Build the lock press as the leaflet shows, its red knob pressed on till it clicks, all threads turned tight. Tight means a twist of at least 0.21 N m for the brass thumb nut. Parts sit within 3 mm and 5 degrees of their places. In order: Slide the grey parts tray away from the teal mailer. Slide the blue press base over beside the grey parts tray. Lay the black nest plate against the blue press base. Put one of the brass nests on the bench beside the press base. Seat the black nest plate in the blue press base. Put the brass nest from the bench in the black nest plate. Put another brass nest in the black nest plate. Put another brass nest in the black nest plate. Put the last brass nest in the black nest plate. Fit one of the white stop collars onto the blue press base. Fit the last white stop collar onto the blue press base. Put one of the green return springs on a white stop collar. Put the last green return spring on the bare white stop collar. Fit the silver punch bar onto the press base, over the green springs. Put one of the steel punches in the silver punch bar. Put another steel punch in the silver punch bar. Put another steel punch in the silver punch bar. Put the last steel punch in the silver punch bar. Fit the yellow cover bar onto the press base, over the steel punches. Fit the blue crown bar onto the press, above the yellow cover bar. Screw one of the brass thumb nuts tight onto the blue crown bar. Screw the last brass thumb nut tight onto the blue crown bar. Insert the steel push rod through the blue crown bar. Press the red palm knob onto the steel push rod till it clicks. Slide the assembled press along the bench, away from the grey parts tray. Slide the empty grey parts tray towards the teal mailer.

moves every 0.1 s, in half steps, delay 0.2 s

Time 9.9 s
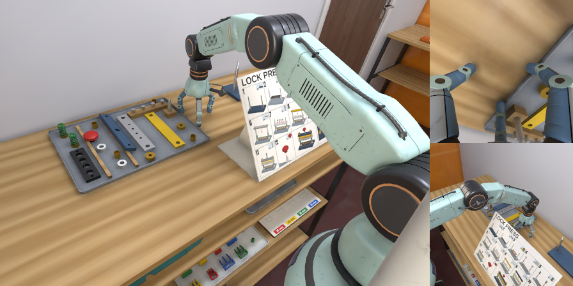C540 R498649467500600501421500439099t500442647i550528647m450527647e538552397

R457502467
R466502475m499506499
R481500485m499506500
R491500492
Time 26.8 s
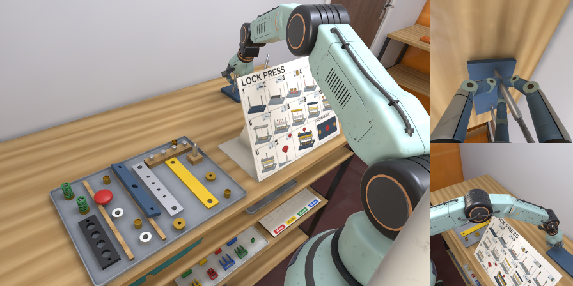C540 R535637510490591541477458588006t500491645i508507647m489508647e561548405

Rt499520487m534479469
R494496495501500501500
hold
hold
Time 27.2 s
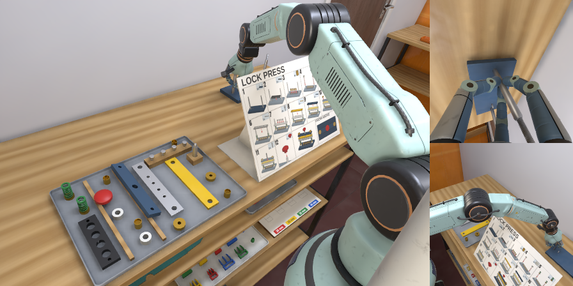C540 R535637510489591541477458588006t500491645i508506647m489507647e561547405

R488496478t499519488i470481473m533480470
R478496461t499517490i472483476m532481473
R473496446t499515491i474483478m531481474
R470496441t500516490i477483480m530482478
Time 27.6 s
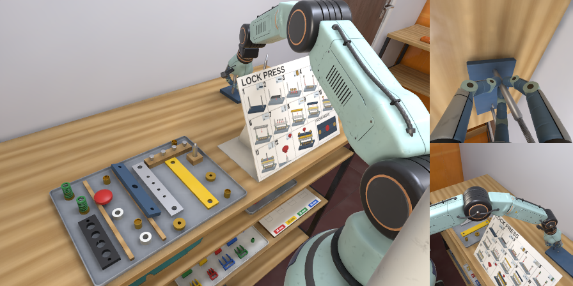C540 R534637507489590542477457587006t500492644i506507646m487508648e560544403

R468496437t500515491i478484481m530482478
R470498438t500512493i482489485
R466500439t500510493i482487484m532481477
R463500440
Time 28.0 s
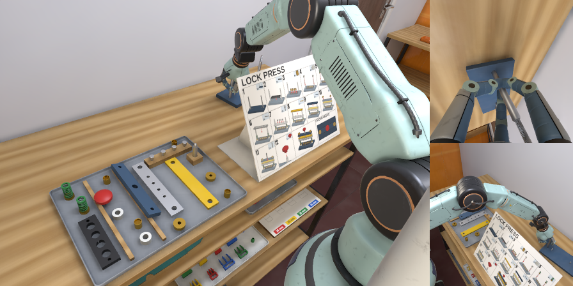C540 R529637497489590542477456587004t500496642i503504644m483510650e557534398

R460500440t500510494i482487485
R457498440m532480477
R454498440i483486485
R452500440
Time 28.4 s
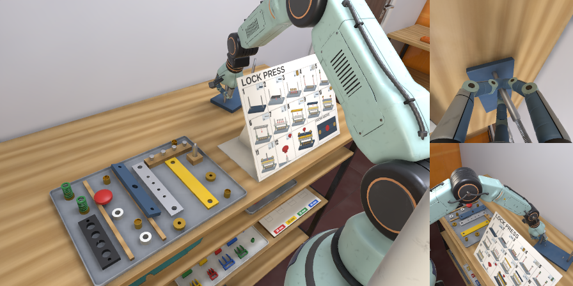C540 R522637487489590542477456587005t500496642i502506644m482511650e553529394

R449500443m533481478
R446500446
R443500446t500509494
R442500448
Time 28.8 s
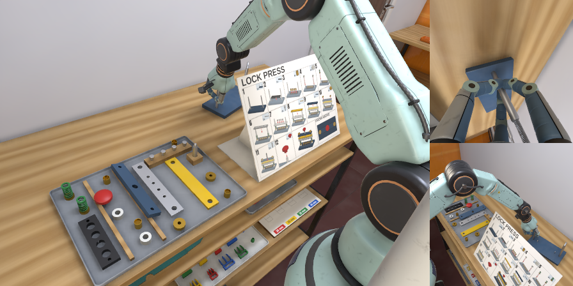C540 R514637477489590542478457587005t500496642i502506644m482510650e549525389

R439500448
R438500449
R439502448
R441502449
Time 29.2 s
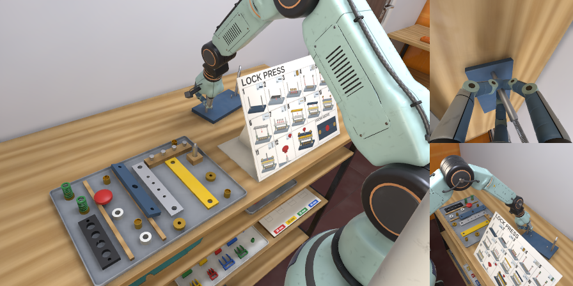C540 R503637469489590542477457587005t500496642i501507644m481509650e544523385

R438502449
R438500449
R438500449
R438502452
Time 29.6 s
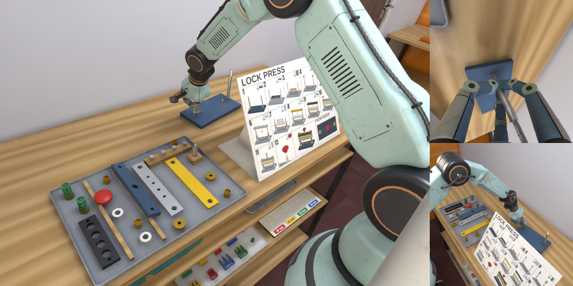C540 R493637460490590542478457587005t500496642i501507644m481509650e538522380

R437502451
R438502449i485485486
R439502451
R441502452
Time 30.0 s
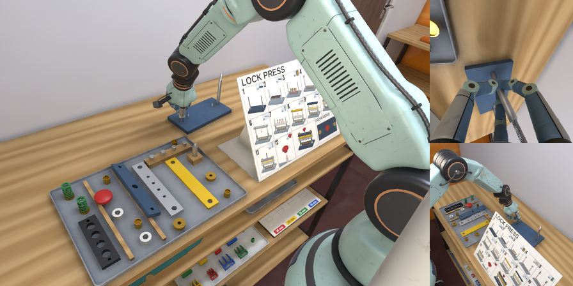C540 R482637452490590542478457587005t500496642i501507644m481508650e533523376

R441502455
R444500458m534483478
R448500459
R454500458t500510495m525482482
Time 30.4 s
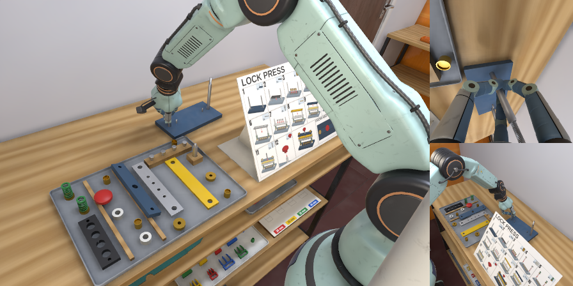C540 R472637445490590542477457587000t500496642i501506644m490509647e528524373

R451500459t500510494m524484483
R453500460
R464500471
hold
